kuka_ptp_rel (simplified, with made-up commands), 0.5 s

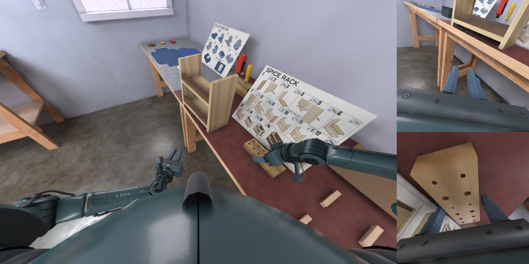R joints 66 77 -101 120 48 -36 33, 414 -285 804, 46 25 -85, -47 88 0, 74. L joints 26 38 -84 99 -60 -55 -69, 464 102 758, 95 -24 -19, -25 -97 0, 20. Torso joints 385. Base. Head 0 49. Camera 107 0 1310, 66 0 -75, 0 -100 0

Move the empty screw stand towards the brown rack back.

R: PTP_REL {A1 -0.52, A2 -0.29, A3 -0.14, A4 -0.53, A5 -0.64, A6 0.58, A7 0.32}
R: GRIP(34.1)
